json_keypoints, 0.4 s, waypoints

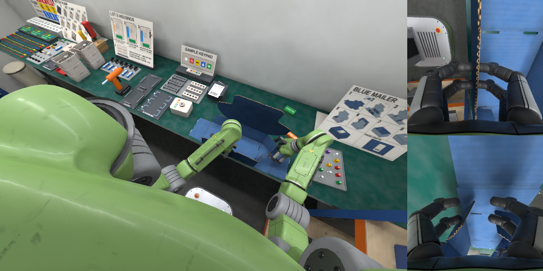R 521 -188 39, 8 29 -95, -100 1 -8, 48, tips 18 -32 131, 18 32 130, -18 32 131, -18 -33 131. L 403 57 43, 11 0 -99, 99 -1 11, 0, tips 18 5 128, 18 -10 127, -18 -9 128, -18 5 130. Base. Camera 87 29 761, 42 22 -88, 46 -89 0
{"right": {"points": [511.5, -222.4, 153.1, 555.4, -188.2, 41.5, 487.6, -187.4, 35.8], "thumb": [18.4, -31.8, 130.9], "index": [18.4, 32.2, 130.3], "middle": [-18.4, 31.8, 131.0], "ring": [-18.4, -33.3, 130.8]}, "left": {"points": [389.8, 56.9, 161.9, 412.5, 56.8, 43.6, 392.6, 57.0, 41.5], "thumb": [18.2, 5.1, 128.3], "index": [18.4, -9.7, 126.9], "middle": [-18.4, -9.4, 127.7], "ring": [-18.4, 5.4, 129.6]}, "base": [0.0, 0.0, 0.000]}

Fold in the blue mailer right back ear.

{"right": {"points": [476.0, -154.7, 149.1, 522.3, -139.1, 34.3, 454.3, -138.7, 27.3], "thumb": [18.4, -32.2, 131.6], "index": [18.4, 32.4, 130.4], "middle": [-18.4, 31.8, 130.9], "ring": [-18.4, -31.9, 130.2]}, "left": {"points": [389.4, 56.3, 153.8, 411.9, 56.3, 35.6, 392.0, 56.6, 33.5], "thumb": [18.2, -8.8, 118.1], "index": [18.4, 12.5, 113.7], "middle": [-18.4, 14.4, 112.5], "ring": [-18.4, -20.0, 109.2]}}
